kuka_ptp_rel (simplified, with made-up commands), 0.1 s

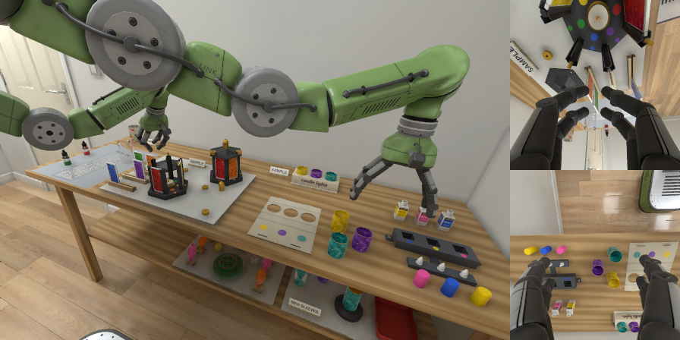R joints 58 65 -10 50 131 133 -17, 413 -719 232, 0 0 -100, 0 100 0, 126, tips 18 -74 147, 18 74 147, -18 74 147, -18 -74 147. L joints -27 16 25 74 86 156 110, 539 77 177, 13 39 -91, -95 32 0, 17, tips 18 16 146, 18 -17 147, -18 -17 146, -18 17 146. Torso joints 790. Base. Camera -96 -588 499, 84 31 -44, 37 -93 4

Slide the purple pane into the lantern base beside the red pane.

L: PTP_REL {A1 1.82, A2 0.44, A3 -1.15, A4 -0.32, A5 -0.32, A6 0.50, A7 2.57}
